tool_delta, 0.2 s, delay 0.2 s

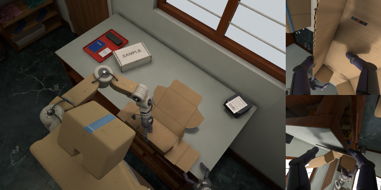R 309 1208 268, -15 52 84, -88 31 -35, 80, tips 0 -49 146, 0 48 147. L 65 1192 450, 15 87 -47, 30 42 86, 68, tips 0 42 145, 0 -43 147. Base. Camera 1227, 2 85 52, 100 -2 0

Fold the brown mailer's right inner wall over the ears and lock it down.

R438476497487490522501t500500500i500500500 L504502508503500499513t500516500i500502501 B500500500
